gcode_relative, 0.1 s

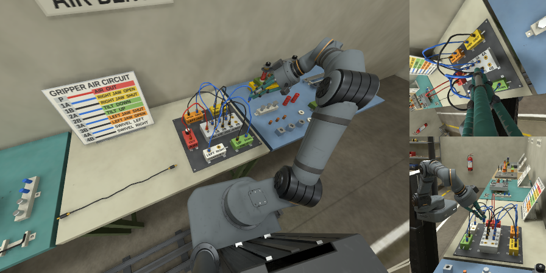R 524 -220 257, 36 49 -79, 39 -85 -35, 11. Base. Head -13 55. Camera 11 153 715, 56 -13 -82, -22 -98 0

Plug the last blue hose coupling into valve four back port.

G91 G1 X4.2 Y5.5 Z-16.4 A-0.1 B-0.3 C0.6 S0.2
